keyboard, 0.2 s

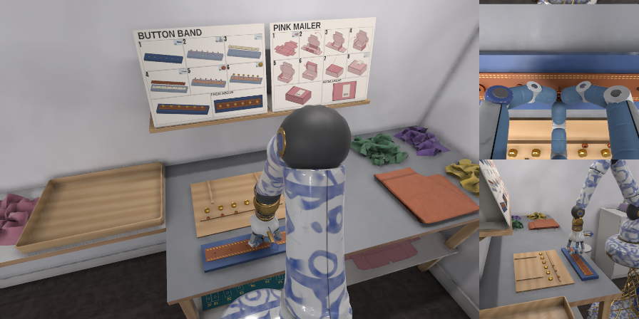R 77 724 405, 0 100 -1, -96 0 27, 7, tips 0 -12 133, 10 5 133, -10 6 133. Base. Head -15 41. Camera 768, 0 66 75, 100 0 0

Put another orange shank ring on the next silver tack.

> f4 x7
